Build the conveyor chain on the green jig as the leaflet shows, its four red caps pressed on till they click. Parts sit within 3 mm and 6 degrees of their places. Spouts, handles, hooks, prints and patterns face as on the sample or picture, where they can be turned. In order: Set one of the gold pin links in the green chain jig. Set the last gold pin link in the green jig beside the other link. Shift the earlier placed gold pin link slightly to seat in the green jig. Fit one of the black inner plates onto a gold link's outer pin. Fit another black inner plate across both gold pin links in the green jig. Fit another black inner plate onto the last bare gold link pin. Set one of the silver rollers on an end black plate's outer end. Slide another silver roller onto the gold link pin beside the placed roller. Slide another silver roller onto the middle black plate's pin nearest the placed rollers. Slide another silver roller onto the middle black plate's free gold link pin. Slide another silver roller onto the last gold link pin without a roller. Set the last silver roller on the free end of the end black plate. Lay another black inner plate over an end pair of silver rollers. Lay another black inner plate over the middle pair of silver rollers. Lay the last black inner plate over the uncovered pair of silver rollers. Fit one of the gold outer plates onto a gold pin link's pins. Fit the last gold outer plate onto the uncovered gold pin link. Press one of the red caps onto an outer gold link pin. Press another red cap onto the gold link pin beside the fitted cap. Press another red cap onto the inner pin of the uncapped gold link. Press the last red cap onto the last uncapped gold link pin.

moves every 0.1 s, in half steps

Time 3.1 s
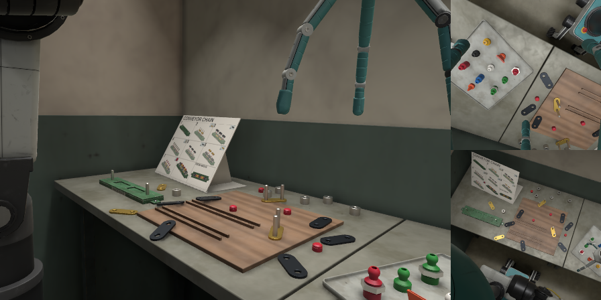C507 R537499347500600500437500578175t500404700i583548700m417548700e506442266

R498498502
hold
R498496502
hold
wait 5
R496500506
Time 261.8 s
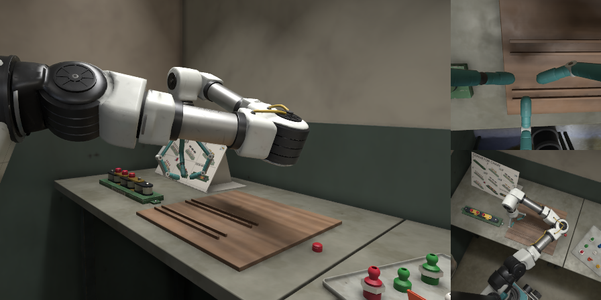C507 R471555468502600494522494403032t500477667i519511668m481511668e524513413

R579504433e524516387
R592506422502500498500e520514365
R605506411e515514343
R613508404504500500500e502518332
R615510402e490520335
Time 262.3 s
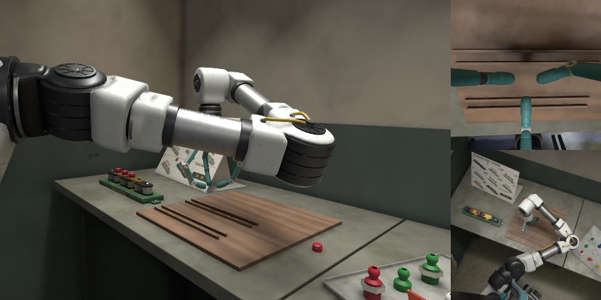C507 R491557452502600496522495403032t500477667i519511668m481511668e528517386

R613512402502500500500e480520338
R613514402502500500500e469522351
R613514402e462520363
R613516402502500500500e455522368
R613518402502500500500e452516380
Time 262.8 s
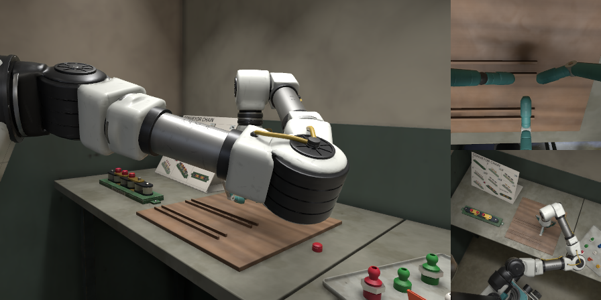C507 R512560434501600497522497403032t500477667i519511668m481511668e522521355

R613520404502500500500
R613522404502500500500
R611526406502500500500
R609530408
R596534417502500500500
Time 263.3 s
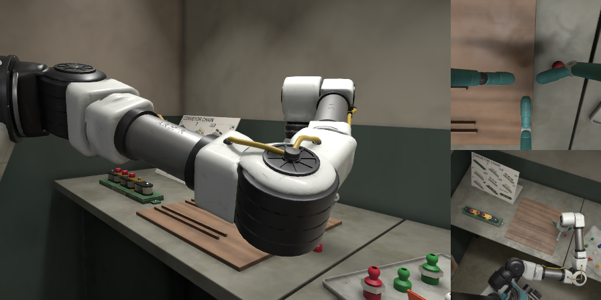C507 R538566413499600499522499402032t500477667i519511668m481511668e512523335

R575534433502500498500
R549530455
R526518476
hold
hold
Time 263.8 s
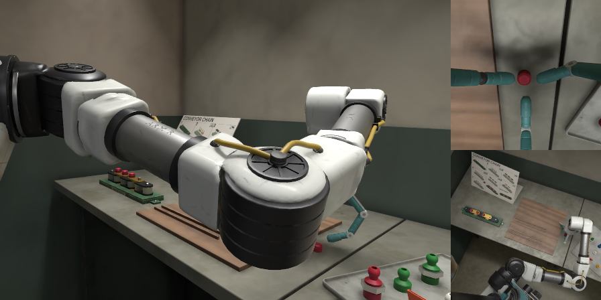C507 R546570406500600500522500403032t500477667i519511668m481511668e507523329

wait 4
R496498502
R496498506
hold
R496498504
hold
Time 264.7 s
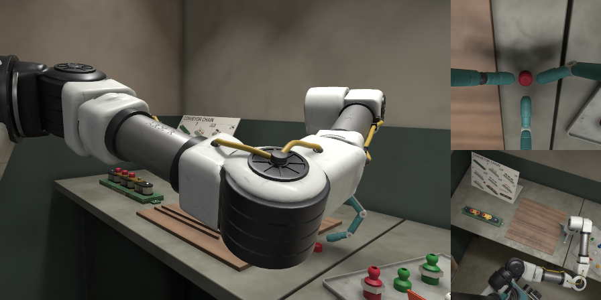C507 R546571407500600500522500402032t500477667i519511668m481511668e508523329

hold
R498510502
R498522502
R498528502e498520506
R498526500
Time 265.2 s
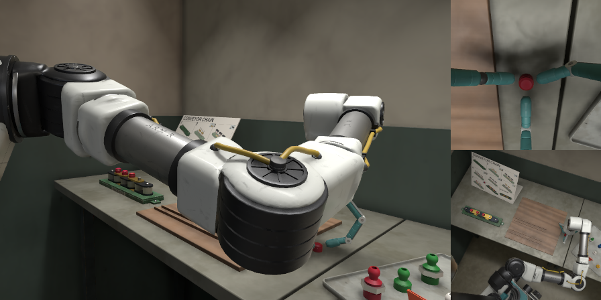C507 R546574407500600500522500402032t500477667i519511668m481511668e507524329

R496516500
R496508500
hold
hold
hold
Rt500503500i497499500m503498500
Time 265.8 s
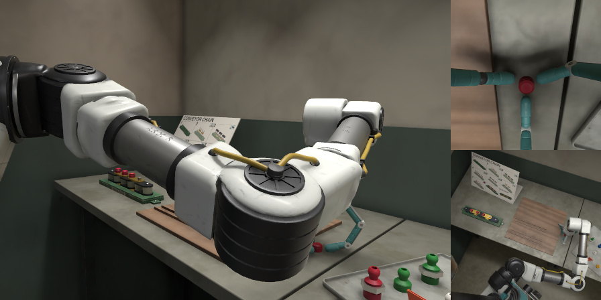C507 R546576407500600500522500402032t500477667i519511668m481511668e506526329

Rt500505500i495498500m504497500
Rt500505500i495497500m504497500
Rt500505500i496497500m505497500
Rt500505500i496497500m505498500
Rt500505500i495497500m505498500
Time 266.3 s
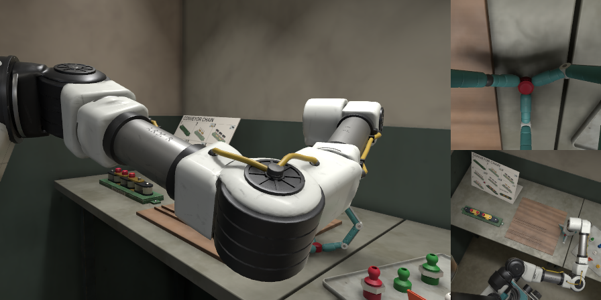C507 R546576407500600500522500402017t500485668i513508668m487508668e506526329

Rt500501499i498499499m501499499
Rt500503497i495497496m504497496
Rt500505496i493496495m507495495
Rt500506496i492496495
Rt500505497i493496496
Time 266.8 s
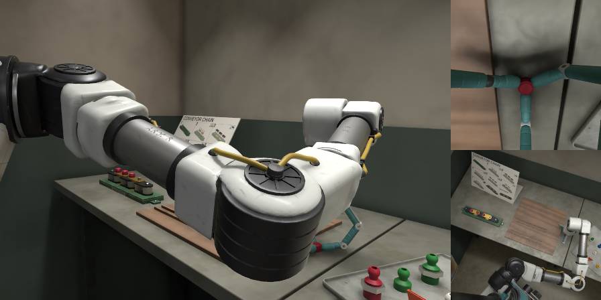C507 R546576407500600500522500403016t500486666i512507667m488507667e506526329

hold
R498494502m507496496
R494480504
R485464511
R458454531
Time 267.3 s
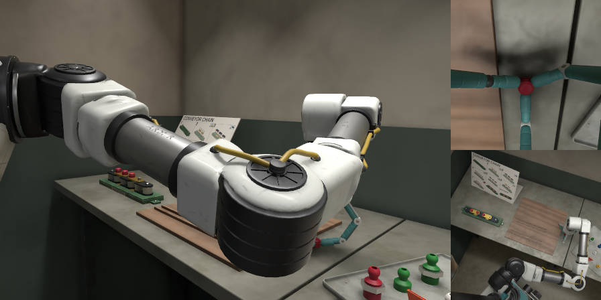C507 R545573408500600500522500403016t500486666i512507667m488507667e507525329

R430450555
R406454576e536500553
R392460586e541506569
R385466590
R383470590500500502500
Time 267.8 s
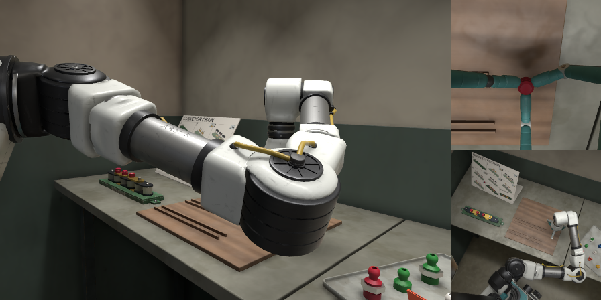C507 R525565424500600500522500403016t500486666i512507667m488507667e514525339

R383472590
R383474592
R381476592
R381478592
R381478592
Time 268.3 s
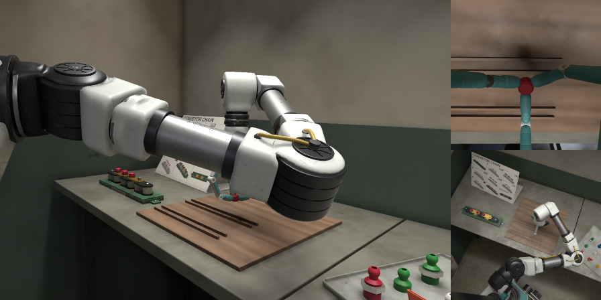C507 R504561441500600500522500403016t500486666i512507667m488507667e523523361

R381480592
R381482592
R381482590
R381484590t500504499i492496495
R381484590e493450648
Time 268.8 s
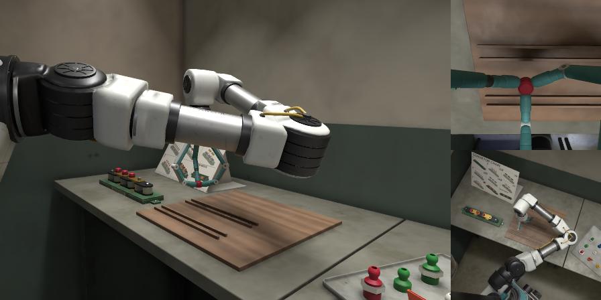C507 R478557462500600499522499403016t500486666i512507667m488507667e528514392

R381486590e481450647
R381486590e472440644
R383488590
R383490590
R381492590
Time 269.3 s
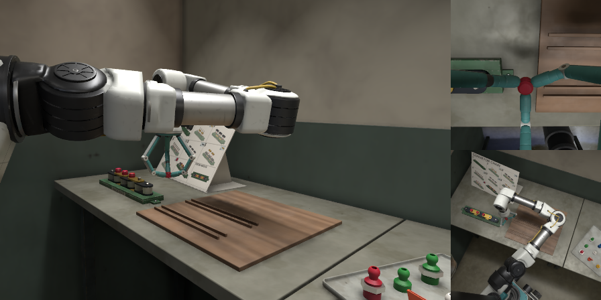C507 R454555481500600499522499402016t500485667i512507667m487507667e522500423

R381496590
R383502588502500502500e424410607
R390506582
R413512568
R436518548
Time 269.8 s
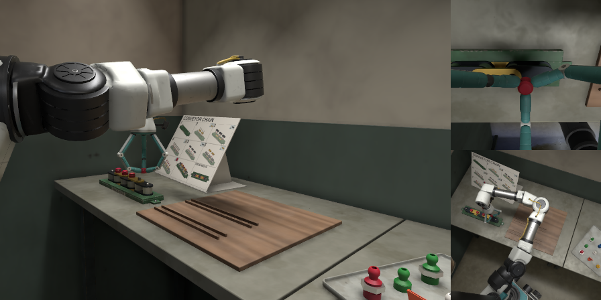C507 R432557498500600499522499403016t500485667i512507667m487507667e506482447

R462516527
hold
hold
hold
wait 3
R500496494
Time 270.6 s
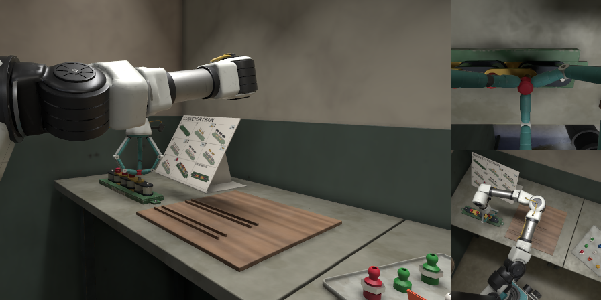C507 R429559501499600500522500402016t500485667i512507667m487507667e502480450

hold
R500496494
hold
R500498496
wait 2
R500504496
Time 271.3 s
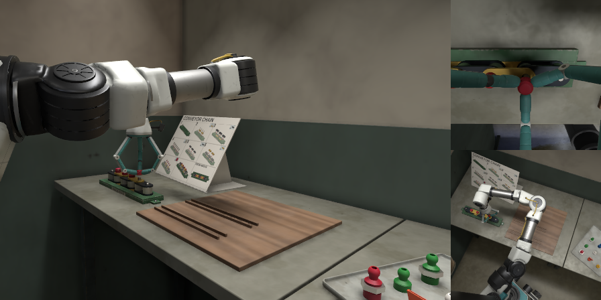C507 R429558501499600500522500403016t500485667i512507667m487507667e503480450

R500510496502500502500
R500518496
R500520498
R498514498
R498506498
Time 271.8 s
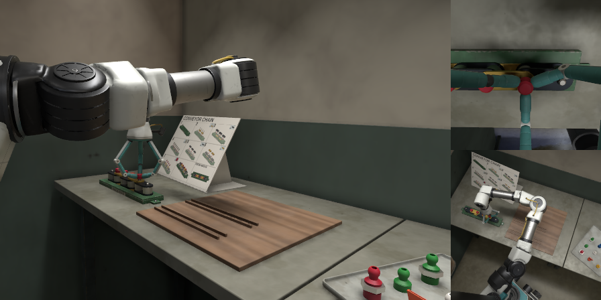C507 R429562500498600500522501403016t500485667i512507667m488507667e503481449

hold
hold
R498500498496500500500t500507496i491495495m510496495
R498502498492500499500t500513493i485492491m516492491
R498508498490500497500t500516490i481489487m520490487e487490511
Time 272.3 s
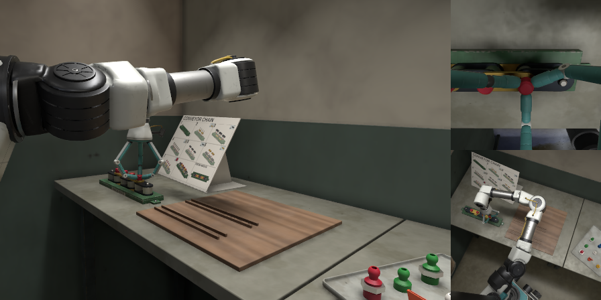C507 R429562500499600498522498403015t500487666i512507667m488508667e503481450

R498516498492500497500i480489487m520489487e489490509
R500524498494500498500t500514492m519488487e489492509
R500528498t500512494i479489487e491496507
R502526496m518487488e496500504
Rt500513493i480489489
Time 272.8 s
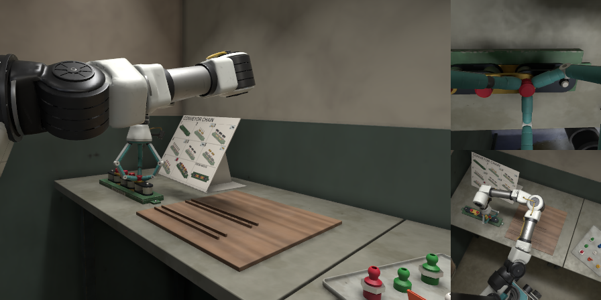C507 R429564500499600495522495403015t500488664i513507665m489508665e500478452

R502522498
hold
hold
R502520496
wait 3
R502506496t500511495i482489491m517488491
R502494496t500508498i487492494m512491495
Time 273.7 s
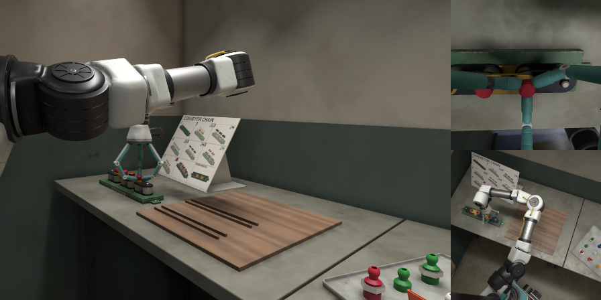C507 R429564500500600495522495403014t500488663i512508666m488509665e500478452

R502488496t500505499i490494496m510493496
R502486496t500504500i492495496m508494496
R500488496t500503500i494496498m506495497
Rt500503499i495497498m505496497
Rt500503499i496498499m504496498
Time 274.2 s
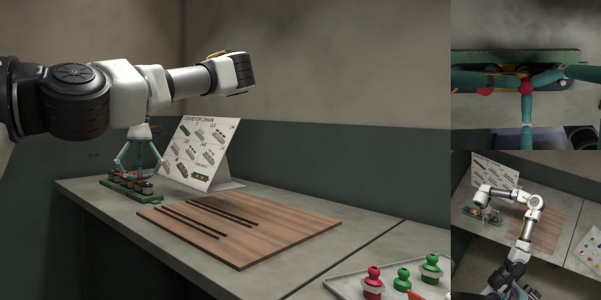C507 R429563500500600494522495403015t500486666i512506667m488508667e500477451

Rt500503499i497499499
Rm503497498
Rt500502499i497499499
Rt500501499i499500499m502498499
Rt500500499i499500500m501500500
R500498496t500499500i501500500m499500500
Rt500499500i501501500m498501500
Rt500498500i502501499m498501499
Rt500497500i503502500m498501500
R498496498t500492500i508505500m493504500
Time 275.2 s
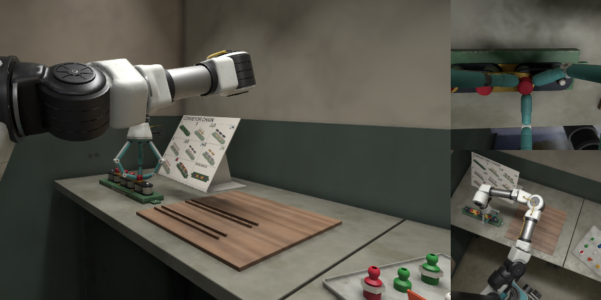C507 R429562500500600495522495403022t500482667i515508667m485509668e500477451

Rt500492501i508505500m492504500
R498484498t500494501
R498464498
R498432498
R498396498
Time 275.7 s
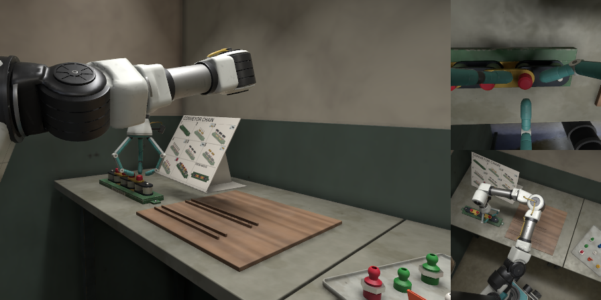C507 R429558500500600495522495403040t500474668i523513667m477513668e500476451

R500384496e501474490
R500394496e498480494
R500424496e498486496
R498458498
hold
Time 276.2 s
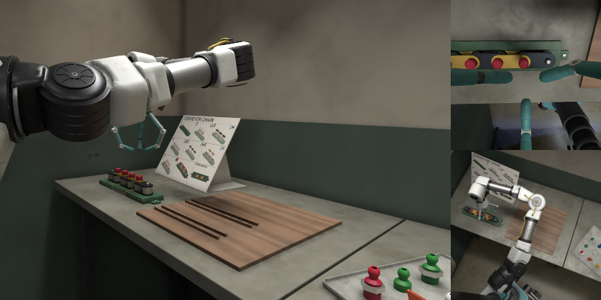C507 R430540500500600495522495403040t500474668i523513667m477513668e500471449

hold
hold
hold
hold
hold
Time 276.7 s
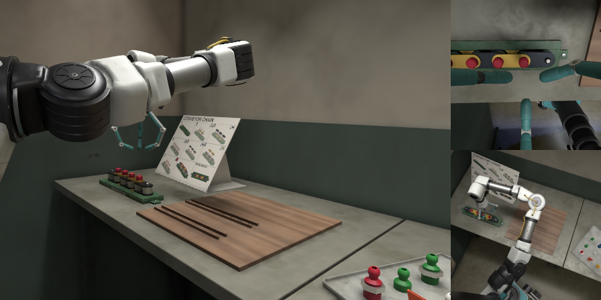C507 R429539500500600494522495403040t500474668i523513667m477513668e500470449

hold
hold
hold
hold
hold
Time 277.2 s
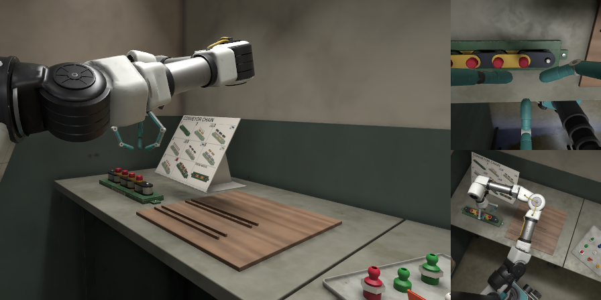C507 R429539500500600494522495403040t500474668i523513667m477513668e500470449

done
